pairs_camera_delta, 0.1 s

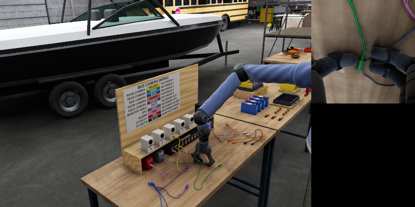R 317 401 1767, 7 86 51, -76 -29 59, 22, tips 0 -22 158, 15 22 160, -15 22 160. Base. Camera 1012, -5 -94 -35

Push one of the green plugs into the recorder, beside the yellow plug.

position x=-1 y=-1 z=+0 rotation rx=+0.1 ry=+0.0 rz=+0.0 thumb thumb_x=+0 thumb_y=+0 thumb_z=+1 index index_x=+0 index_y=+0 index_z=+0 middle middle_x=+0 middle_y=+1 middle_z=+0 | base forward=+0 left=+0 turn_left=+0.0
